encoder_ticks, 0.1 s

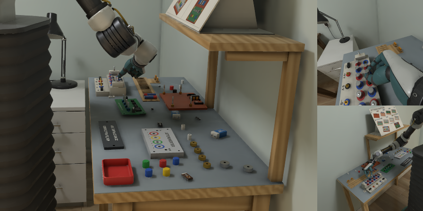R joints -10 40 94 77 -38 12, 429 -331 58, 16 70 -70, 97 -25 -2, 2, tips 15 35 124, 16 58 125, 7 45 62, -10 43 56, -22 42 51. Torso joints 448. Base. Camera -1236 -644 474, 95 9 -31, 10 -99 4
1939,2498,3114,2924,1620,2188,2,15,35,124,16,58,125,7,45,62,-10,43,56,-22,42,51,448,0,0,2048

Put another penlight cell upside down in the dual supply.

1942,2493,3107,2925,1620,2180,0,17,46,120,18,46,122,7,45,62,-11,44,55,-21,42,51,448,0,0,2048
